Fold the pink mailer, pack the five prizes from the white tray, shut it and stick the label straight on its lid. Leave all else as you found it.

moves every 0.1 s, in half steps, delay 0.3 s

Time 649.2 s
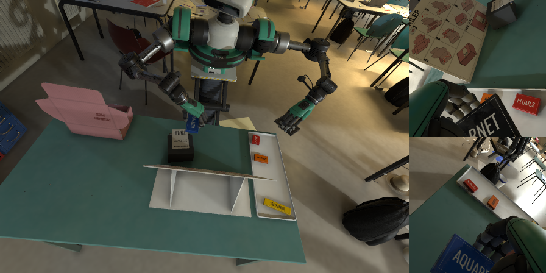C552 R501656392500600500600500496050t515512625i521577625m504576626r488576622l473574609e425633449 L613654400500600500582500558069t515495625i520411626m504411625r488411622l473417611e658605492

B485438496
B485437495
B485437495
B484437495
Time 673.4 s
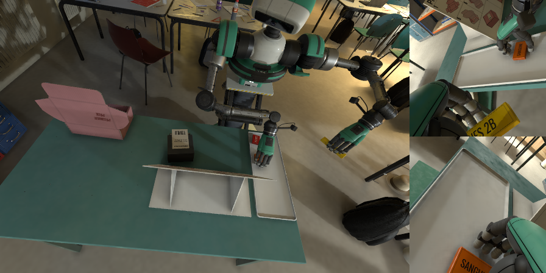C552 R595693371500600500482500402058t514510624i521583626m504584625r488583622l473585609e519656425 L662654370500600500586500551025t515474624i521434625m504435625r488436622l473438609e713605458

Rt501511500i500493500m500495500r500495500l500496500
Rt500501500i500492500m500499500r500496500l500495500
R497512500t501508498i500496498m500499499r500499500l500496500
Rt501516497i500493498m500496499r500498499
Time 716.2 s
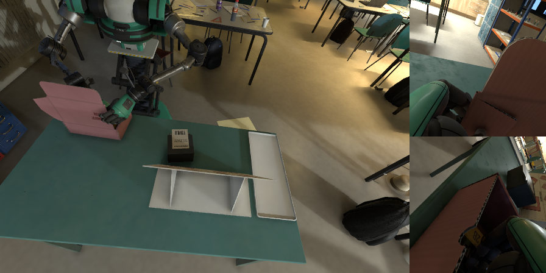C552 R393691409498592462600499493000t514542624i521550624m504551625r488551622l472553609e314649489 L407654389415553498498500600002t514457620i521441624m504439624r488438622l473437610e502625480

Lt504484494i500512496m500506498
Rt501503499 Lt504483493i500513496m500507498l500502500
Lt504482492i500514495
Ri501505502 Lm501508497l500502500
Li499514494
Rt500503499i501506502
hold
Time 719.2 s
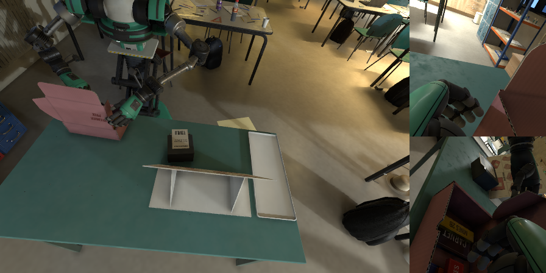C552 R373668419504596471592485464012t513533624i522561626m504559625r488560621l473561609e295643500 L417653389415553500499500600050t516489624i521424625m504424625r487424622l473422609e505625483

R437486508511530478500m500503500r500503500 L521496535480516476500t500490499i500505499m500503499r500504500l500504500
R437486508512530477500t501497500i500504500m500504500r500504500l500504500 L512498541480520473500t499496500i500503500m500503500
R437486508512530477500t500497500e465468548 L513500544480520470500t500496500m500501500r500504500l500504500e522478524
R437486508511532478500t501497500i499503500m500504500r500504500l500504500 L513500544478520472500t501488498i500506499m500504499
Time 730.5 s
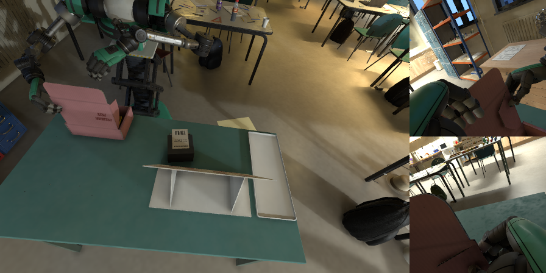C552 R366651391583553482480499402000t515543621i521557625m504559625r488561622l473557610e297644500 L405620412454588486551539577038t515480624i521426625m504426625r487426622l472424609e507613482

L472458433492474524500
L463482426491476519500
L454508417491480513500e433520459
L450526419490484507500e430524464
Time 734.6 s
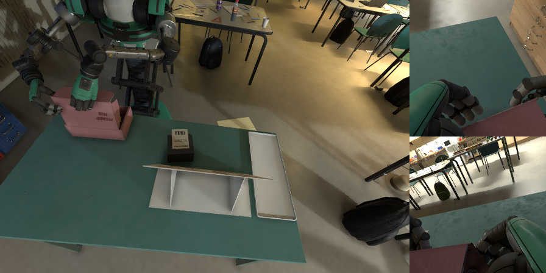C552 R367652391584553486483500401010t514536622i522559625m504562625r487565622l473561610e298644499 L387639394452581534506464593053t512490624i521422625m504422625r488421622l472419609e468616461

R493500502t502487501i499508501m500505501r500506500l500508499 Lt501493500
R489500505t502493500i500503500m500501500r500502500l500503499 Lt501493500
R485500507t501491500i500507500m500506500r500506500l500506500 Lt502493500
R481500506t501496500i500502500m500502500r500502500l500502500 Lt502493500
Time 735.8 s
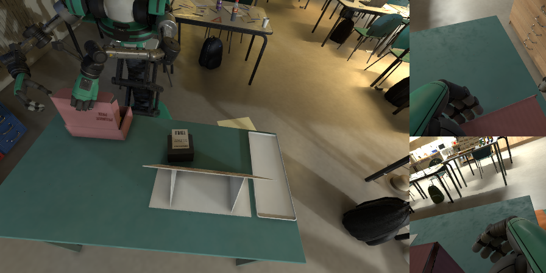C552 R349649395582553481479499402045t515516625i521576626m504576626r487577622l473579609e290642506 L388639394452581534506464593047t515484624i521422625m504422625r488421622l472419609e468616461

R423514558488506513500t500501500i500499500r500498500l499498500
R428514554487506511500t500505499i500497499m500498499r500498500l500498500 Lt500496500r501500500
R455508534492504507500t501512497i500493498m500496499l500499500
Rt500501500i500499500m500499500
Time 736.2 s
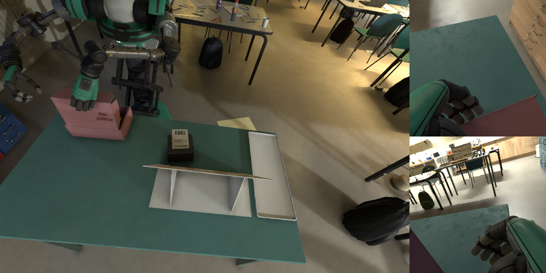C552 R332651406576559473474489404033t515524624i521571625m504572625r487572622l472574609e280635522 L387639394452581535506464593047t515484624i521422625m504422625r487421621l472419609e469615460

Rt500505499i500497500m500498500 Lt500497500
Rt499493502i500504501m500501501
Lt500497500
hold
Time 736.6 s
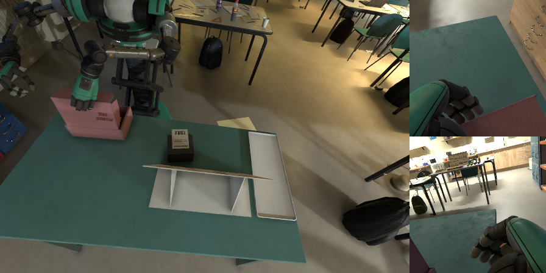C552 R324652412573560468472483405023t516530623i521567624m504570625r487571622l472573609e274626532 L387639394452581534506464593047t515484625i521422625m504421625r488421621l472419609e469615460

Rt500497500
R499502502
Lt499498499
hold
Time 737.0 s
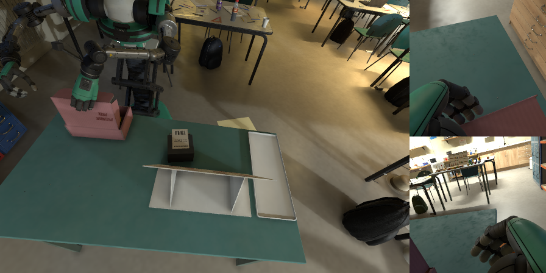C552 R324652412573560468473483405030t515525624i521570625m504570626r487571622l472573609e274627532 L388639394452581535506464593047t515484625i521422625m504421625r488421621l472419609e469615460

hold
R506498492496488509500t500502500m500499500r500499500l500499500 L501512508485496497500
R511498485491478519500t501506499i500498500m500498499r500498500l500497500 L505522521473492493500t499498500
R513498482488472523500t500501500i500501500m500499500r500498500 L504528532468494489500
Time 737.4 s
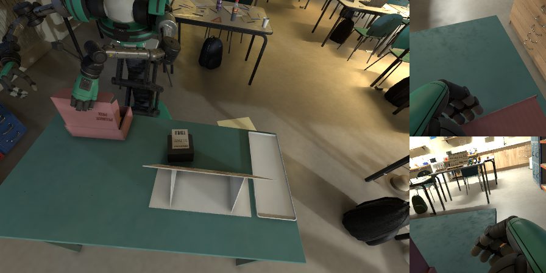C552 R324653412573560468473483405032t515523624i521570625m504570626r487571622l472573609e274626532 L387639394452581534506464593048t515485624i521422625m504421625r488421621l472419609e469615460

R512500484488472523500t500506499i500497499m500498499r500497500l500497500 L502528538468498489500
R512500484488472523500t500499500i500499500m500498500r500498500 L498528540469502488500
R515500483489472522500t500501500m500499500r500498500l500498500 L498530540471502486500t497497500
R515498483489472522500t501510498i500495500m500497500 L497530538469502485500
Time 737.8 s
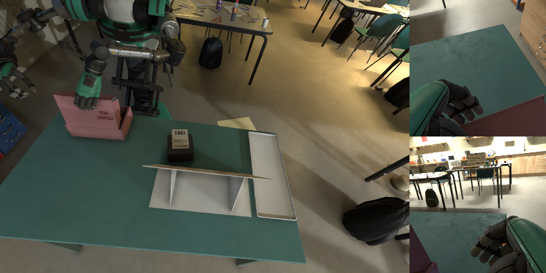C552 R326653409569568475490475404028t515527624i521569625m504569625r487569622l472570609e277632528 L388643398456588518501480598048t516485624i521422625m504421625r488421621l472419609e476618463

R515498483488472523500t500502501i500497501r500498500l500498500 L498532536469500482500
R515498483488472523500t500498501i500501500m500499500 L497532535469500482500t496498500
R513500482488472523500t500504499i500497499m500497499r500498500l500498500 L496532532467498484500t496497500
R513500482489472522500t500499500i500499500m500501500 L498534530466498485500e504510505
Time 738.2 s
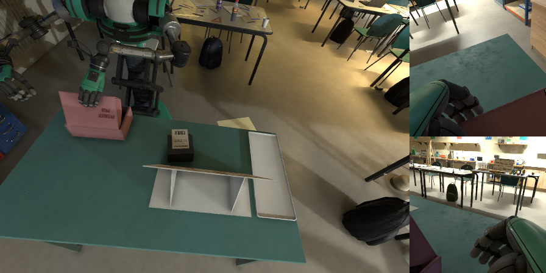C552 R329653407563576482512468406022t515530623i521567625m504567625r487567622l472568609e281637520 L388648405464593501501499600048t516485624i521422625m504421625r488421621l472419609e482621465

R515500483489474522500t500505499i500495500m500499500r500498500l500498500 L497530528468498486500
R515500486488474523500t499497501i500500501m500500501 L500518517479500492500
R513500485488472523500t500500501i500499499m500500501r500498500l500498500 L500510507
R515498483489472522500t501509497i500495498m500497499r500498500 Lt498497500
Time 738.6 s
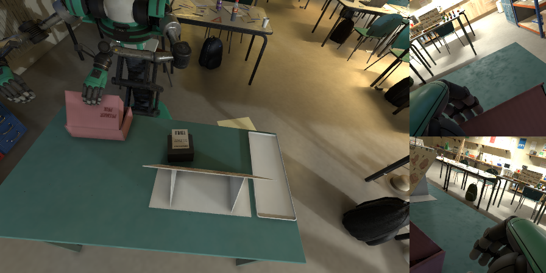C552 R331653403552585488539464415017t516533623i521564625m504565624r488564622l472566609e286639511 L388654412476594477501524597049t515486624i521422625m504421625r488421621l472419609e483623467

R515498483489472522500t500502500i500497500m500496500r500498500l500498500 L500502497500500500500
R516500485488472523500t500503499i500499500m500499499r500498500 Lm500502500
R515500486488472523500t499495502i500503501m500500501r500498500l500498500
R515500486488474523500i500501500
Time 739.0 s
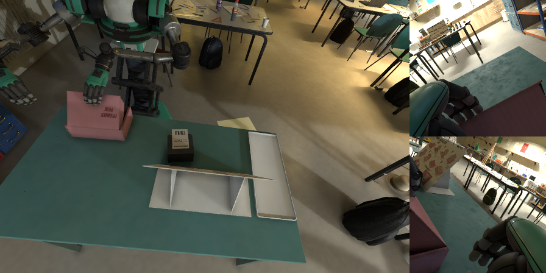C552 R334653400540591490561466428009t516537623i521560624m504563625r488562622l472564609e290638502 L388656413479593471501530595049t515485625i521422625m504420625r488421621l472419609e483624467

R515500486488474523500t500505499i500497500m500498500r500498500l500498500
R516500485489472522500t500500501i500500501m500498500l500498500
R515500486491472523500t500502501i500497501m500495500r500498500l500498500 Lt499496499
R515500486490472525500t500501500i500499500m500499500
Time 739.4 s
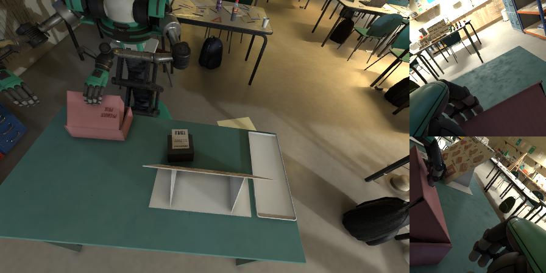C552 R336654397526596488579472445013t515534624i521561625m504562625r488560622l472562609e295635495 L388656413479593471501530595049t514485625i521422625m504421625r488421621l472419609e483624467

R515502486488472523500t501511497i500493498m500496499r500498500l500498500 L500500500
R515502486489472522500t500501500i500498500m500499500 Lm500502500
R515502486489472522500t500505498i500496499m500498499r500495500l500495500
R515500486488472523500t499497502i500500501m500499501r500498500l500498500 Lt499496500
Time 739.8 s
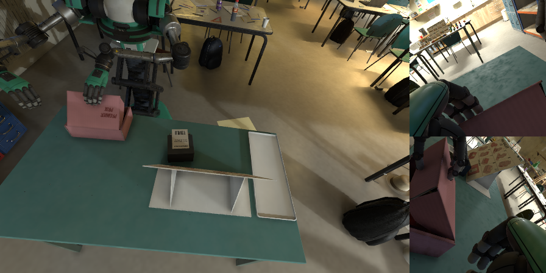C552 R339654394512598485592483465006t515538624i521558625m504559625r488558622l472560609e300631488 L388656413479593471501530595049t515485624i521422625m504421625r488421621l472419609e483624467

R514500488489474522500t500501501i500496500m500496500r500495500l500495500 Lm500503499
R509500491493484512500l500497500 Lr499501501
Rt500503500i500496500m500495500
R500498500499500502500t501511496i499495498m500497499
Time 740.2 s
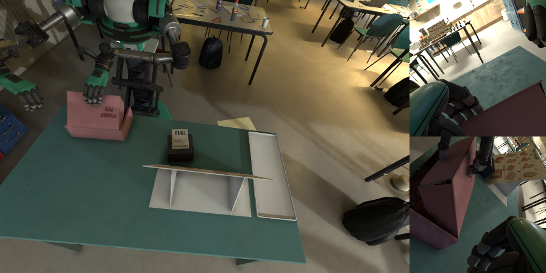C552 R341654391500598478599496485000t515541624i521555625m504556625r488554622l472556609e305627482 L388656413479593471501530595049t515485624i521422625m504421626r488421621l472419609e483624467

Rt503523490i499488495m501495497
R500500500t503525489i499486494m501495497
R507504498t502515495i499491497m500497499 Lt500496500r501501500
R539514491t501504499i498495498m500499500 Lr501501499
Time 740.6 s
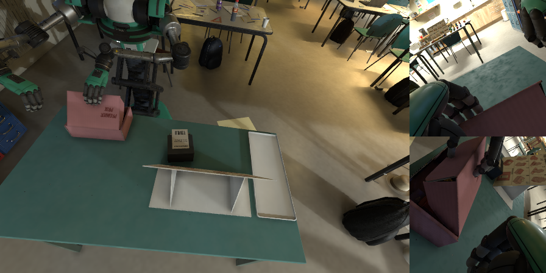C552 R342654391497597476599500490000t515544624i521552625m504551625r488551622l472553609e307626480 L388656413479593471501530595049t515485624i521422625m504421625r487421622l472419609e483624467

R575526485t500499500i499497499m500501500
R596532481500502500500i500497499m500500501e543506479
R599532480m500499500 Lm500503500
R595532482m500499500
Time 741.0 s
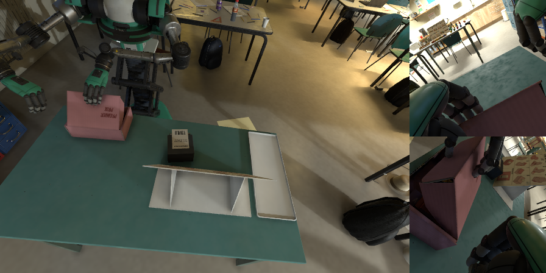C552 R347656389498597476599500490000t514545624i521553626m504552625r488551622l472553609e308626480 L388656413479593471501530595049t515485624i521422625m504421625r488421622l472419609e483624467

R588534485
R565538488
R541540495
R519542501 Lr499500500
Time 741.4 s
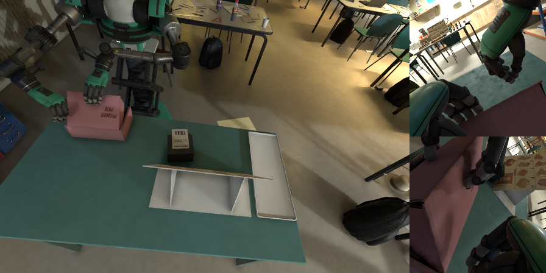C552 R367663385497597476599500489000t514543624i522553626m504551625r488551622l472553609e318628475 L388656413479593471501530595049t515485624i521422625m504421625r488421621l472419609e483624467

R506538505 L500502500497500500500t500497500m500502500r500502500l500502500
R499532504 L501512506485500497500t500494500i499503500r500506500l500506500
R499524502 L502522511473500493500t500492499i499504500m500503499
L502530514469498492500t500491499r500500501
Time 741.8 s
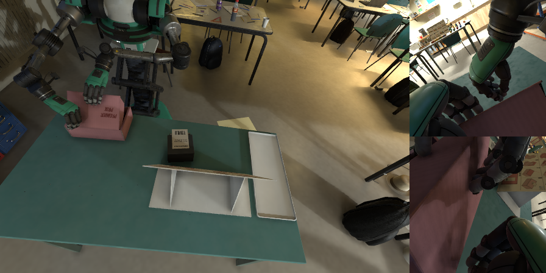C552 R375672385497597476599500489000t514543624i522553626m504551625r488551622l472553609e325630474 L388656413479593471501530595049t515485624i521422625m504421625r487421621l472419609e483624467

L502536514469498495500r500499500
L501538513471496496500m500501500r500501500
L501538513472496494500t498492499
L502538511475496494500r500501500e486522502
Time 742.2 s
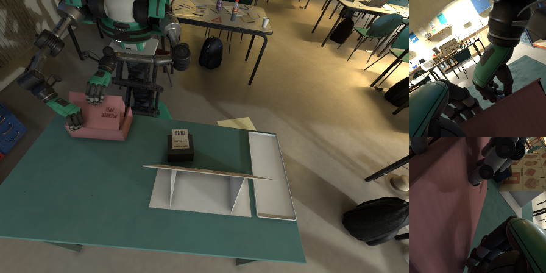C552 R375674385498597475599500489000t514543624i521552625m504551625r488551622l472553609e325632474 L388659415482587455502546589047t516485624i521424625m504422625r488423622l472425609e483627468

L501536508479496495500e486518502
L500524503487496498500
Ri500499500 L501512498494498498500
hold
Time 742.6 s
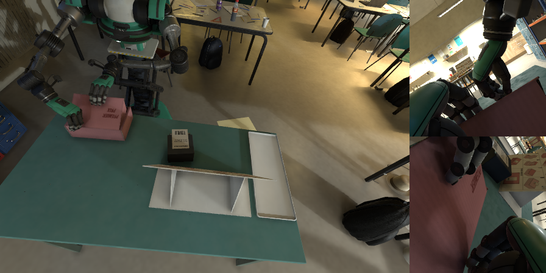C552 R375674385498597475599499489000t514543624i521551625m504551625r488551622l472553609e325632474 L388666418486578439502562578047t516485624i521423625m504422625r488423622l472425609e481633469

hold
R497496498 L501502498511496495500t499495500i500502500
R494476498502498501500 L500502500521492491500t500498500i500501500m500501500
R474456506t500503498i500499499 L499500504525490489500t500501500i500499500m500499500r500499500l500499500
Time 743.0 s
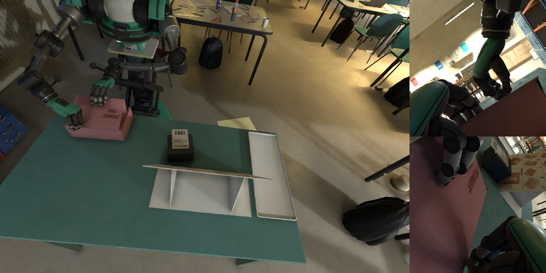C552 R375674385498597475599499489000t514543624i521551626m504551625r488551622l472553609e325632474 L388668419487575435502565576046t516484624i521423625m504422625r488423622l472425609e480634469

R450446518500502500500 L498500506524490490500
R423446528500506500500 L499506512520492493500t500499500
R409446533500508500500e422492532 L497514518516494495500t500501500i499500500m500500499r500499500l500499500
R402446535500510500500 L499520519507498498500t500504500i500497500m500497500r500496500l500496500e491504499
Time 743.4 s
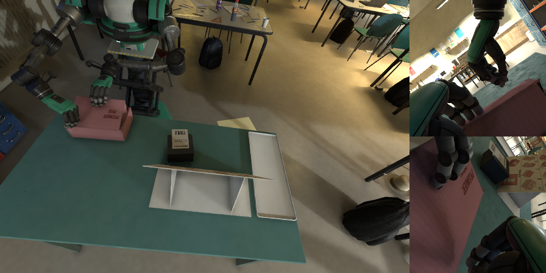C552 R371668386497597476599500489000t514543623i522553626m504551625r488551622l472553609e323631474 L389668420495584446501554584050t515486624i521421625m504420625r488422622l472425609e478634468

R408450534502508501500 L499524519498500499500t500505500i500495500m500496500r500494500l500490500e496506502
R442468522503504500500 L500528517493500500500t500503500m500496500e496512505
R479488509 L501532516490500500500e495516506
Rt501503500 L502534511493500500500m500501500
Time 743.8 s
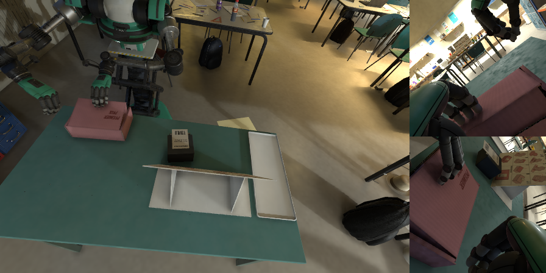C552 R353657392496597475599500483000t514543623i522553625m504551625r488551622l472553609e308630481 L388671423499588453500547588055t515488624i521418626m504417625r488419622l472422609e475635468

Ri500498500 L501532506494500501500
L500520503i501502500m500503500
L500506503t500501500
L501480506i500502500m500504500
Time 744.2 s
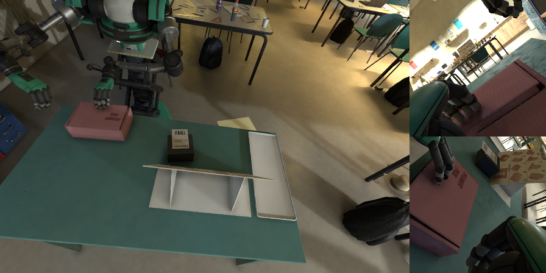C552 R348654394496597476598500482000t514543623i522553626m504551625r488551622l472553609e303629484 L388677426499585448500552585061t515490624i521414625m504413625r487416622l472414609e474637469

Ri499497499 L507462508t500502500i500499500m500501500r500498500l501498500
L514452508t500502500
L523452509t500503500i500498500m500497500r500497500l500497500e522476496
L529450508t500503500i500497500m500496500r500497500l500497499
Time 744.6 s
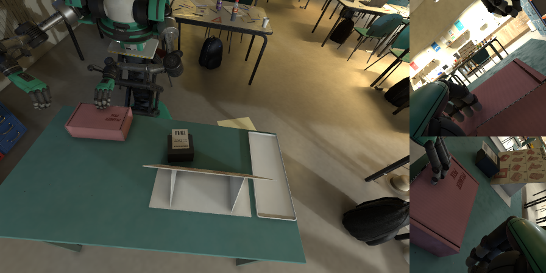C552 R348654395496597477598500482000t514543624i522553626m504551625r488551622l472553609e303628484 L389677427499585447500553585059t515490624i521416625m504416625r487416622l472414609e474638469

L531450508m500497500
L531452508t500504500i500496500m500496500r500496500l500497499
L529456508
L518472506
